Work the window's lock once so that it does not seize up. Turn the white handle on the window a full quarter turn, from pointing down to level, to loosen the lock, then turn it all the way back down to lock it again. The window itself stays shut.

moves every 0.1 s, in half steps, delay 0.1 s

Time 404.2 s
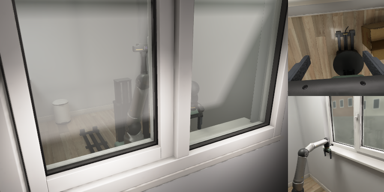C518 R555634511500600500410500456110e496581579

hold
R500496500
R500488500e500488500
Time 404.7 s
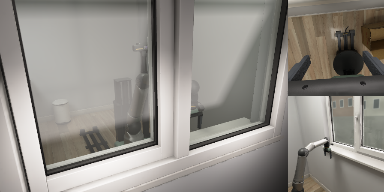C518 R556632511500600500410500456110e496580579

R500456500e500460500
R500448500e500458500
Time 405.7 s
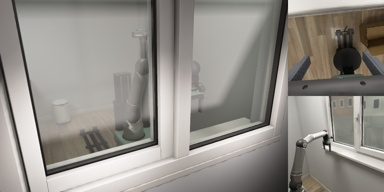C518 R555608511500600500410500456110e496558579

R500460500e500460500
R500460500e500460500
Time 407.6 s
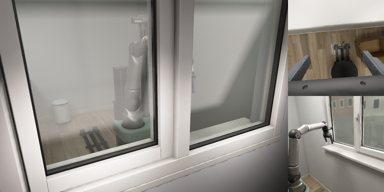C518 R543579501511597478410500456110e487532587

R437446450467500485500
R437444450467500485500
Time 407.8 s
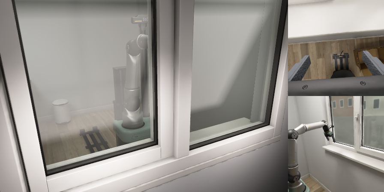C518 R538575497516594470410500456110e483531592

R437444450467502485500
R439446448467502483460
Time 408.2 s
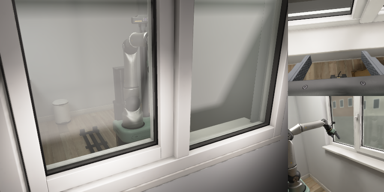C518 R522561485527579444410500456090e476530600

R445446452469500485481
R446448452469500483500
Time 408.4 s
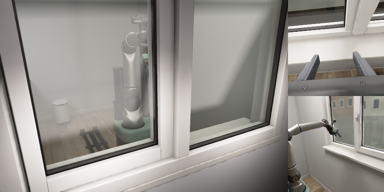C518 R515555479532569435410500456057e475530603

R448452453467500483500
R452452456467500485500
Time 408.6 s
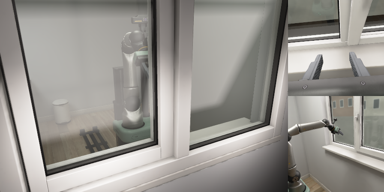C518 R511550475535562430410500456055e473530604

R458454458467500485500
R461458461467500483500
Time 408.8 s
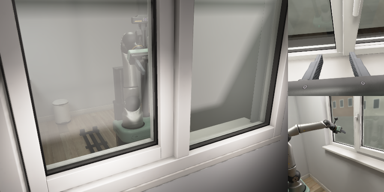C518 R504544469539547421410500456055e473530605

R464462463467500483500
R468462466467502485500
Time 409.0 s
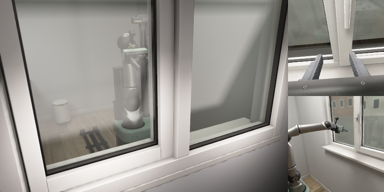C518 R500539465542534416410500456055e472530604

R475468469469502485500
R481472472469500485500
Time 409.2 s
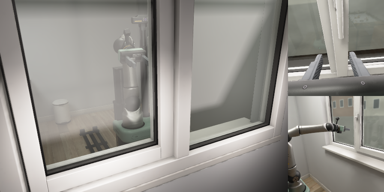C518 R496535461543521412410500456055e472530603

R487478480473500486500
R492482485478500488500
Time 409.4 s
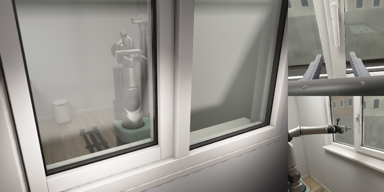C518 R494533458543509410410500456055e472530602

R496490493487500494500
R499498498494500498500
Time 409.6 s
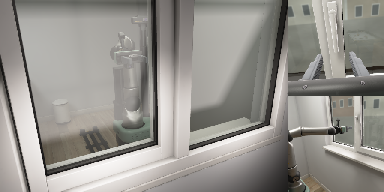C518 R494531457544501410410500456055e472530600

hold
hold
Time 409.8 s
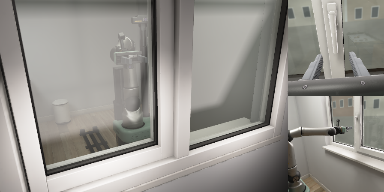C518 R494531457544500410410500456055e473530600

R517502467500500500489
R536504437500498500500
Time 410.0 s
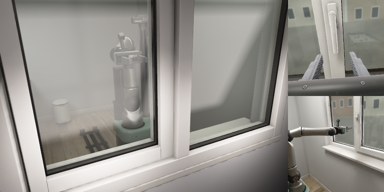C518 R494531456544500410410500456055e473530600

R545510419
R541504424
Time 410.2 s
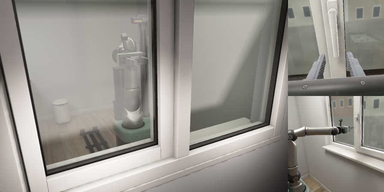C518 R499532447545500410410500455044e476531593

R537504433
R530502442
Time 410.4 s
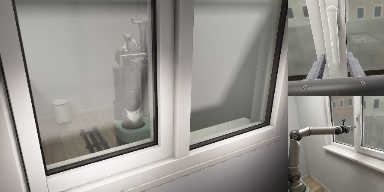C518 R503532439545500411411500455044e480532584

R519500460
R513500476
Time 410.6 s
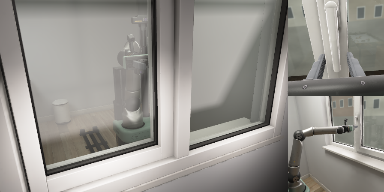C518 R506532433545500411411500455044e483534577

R505498491
hold
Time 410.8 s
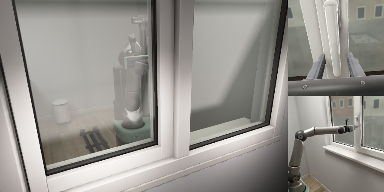C518 R507532431545500411411500455044e484536575

R500500500
R500500500500500500460
R500500500500500500460
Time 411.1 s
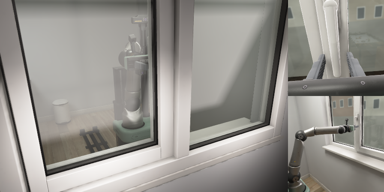C518 R507532431545500410410500455044e484536574

R500500500500500500464
hold
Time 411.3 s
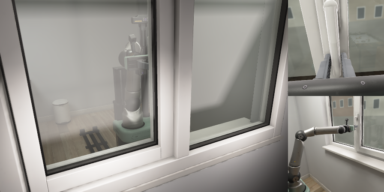C518 R507532431545500410410500455021e484536574

hold
hold
R480498490495500511500
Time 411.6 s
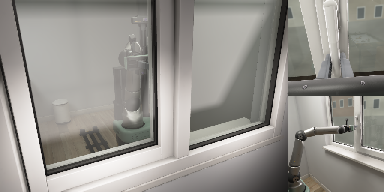C518 R507532431545500410410500455017e484536574

R460496481490500522500
R443492474483504531500
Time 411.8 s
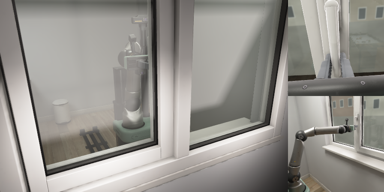C518 R507532431546500411412495454018e484536574

R434486470480506536500
R436480470480506536500
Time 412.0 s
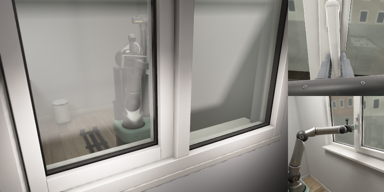C518 R505532430547501412413486453017e483537572

R441476474480506534500
R445472475479508534500
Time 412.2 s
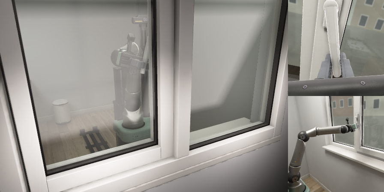C518 R501531428548501412417467455017e483538569

R447468475479508534500
R450464476479508532500
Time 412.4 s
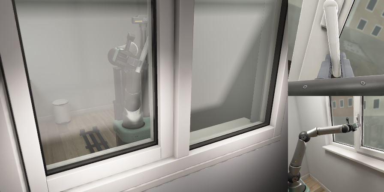C518 R498530426547502412423453458017e483538567

R454462477479506532500
R458458480479506532500
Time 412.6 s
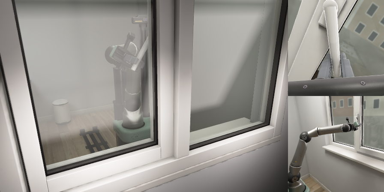C518 R495528425547502412430440461017e482539566

R462456481478506529500
R463452482478506529500
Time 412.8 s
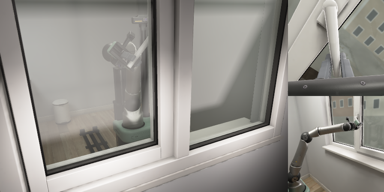C518 R493526424547503412436432464017e482540564

R467450485477504531500
R471450486477504531500
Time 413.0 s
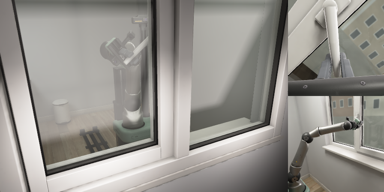C518 R490523423546503411449419471017e481541562

R474448489478504529500
R478446490478504529500
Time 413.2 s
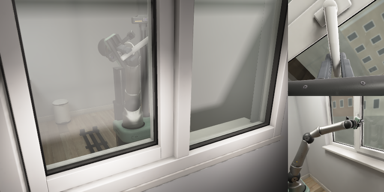C518 R489520422546503411460412476017e481542560

R482444491477504531500e500514475
R485444494477502531500
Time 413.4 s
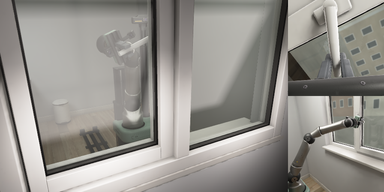C518 R488517421546503411472406482017e480543558

R489442495478502529500
R492438500478502529500
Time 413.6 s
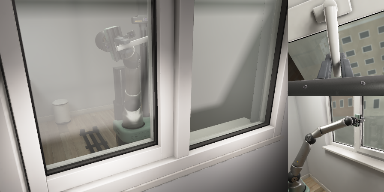C518 R487514421545503411485402488017e481544556

R496440501479502525500
R499466498484502512500
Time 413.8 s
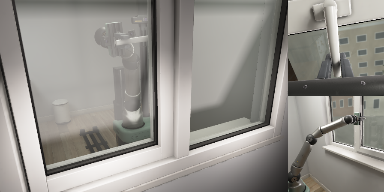C518 R487510421545504411497400494017e480545554

R502492492
R502498492
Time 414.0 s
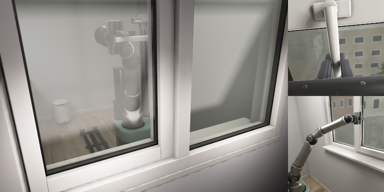C518 R486509421545502411501400498017e479546553

R502500492
hold
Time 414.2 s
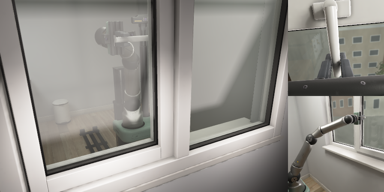C518 R487509421545501410500400499017e480545554

hold
R507520489505500489500
R510538486510500478500
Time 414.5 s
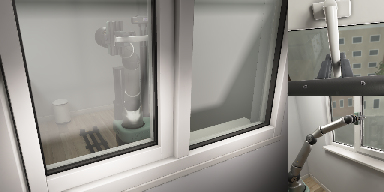C518 R487509421545500410500400500017e480545554

R514556485517500469500
R518566486522500464500
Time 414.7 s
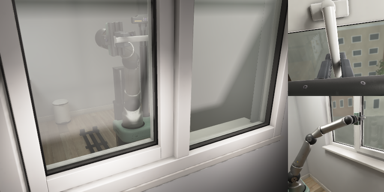C518 R487509421544499410496400499017e480545555

R523566490524498465500
R529564491526498466500
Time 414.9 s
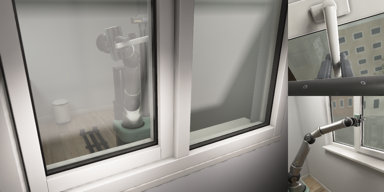C518 R487514421544497410479402494017e481543557

R533562494525496467500
R536558495523496467500
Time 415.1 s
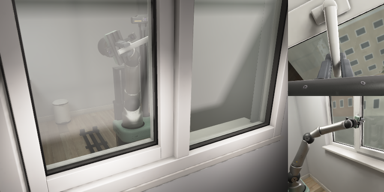C518 R488517421543497410466407487017e481542559

R542558499523496467500
R546556500523496467500
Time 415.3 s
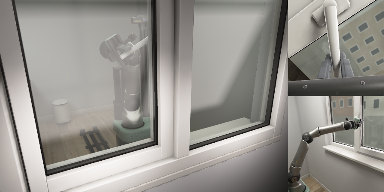C518 R489521422543497410454413481017e482541562

R551552503523494469500
R555550504523494469500
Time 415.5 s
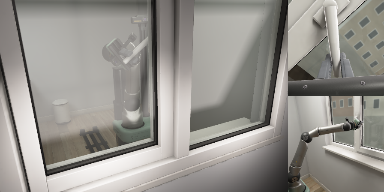C518 R491524423542497409442422476017e482540564

R558546507521494468500
R561542510521494468500e515496514
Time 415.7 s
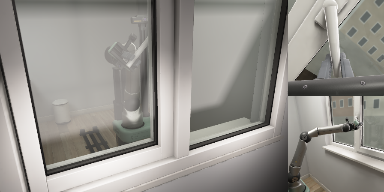C518 R493526424542498409433432471017e482539566

R565538513521492468500
R569534514521492468500
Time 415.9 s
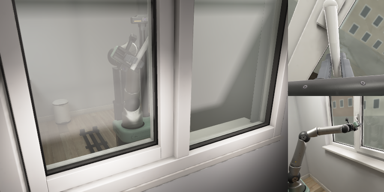C518 R495528425541498409424444467017e483538568

R570528517519492468500
R571524519519492468500
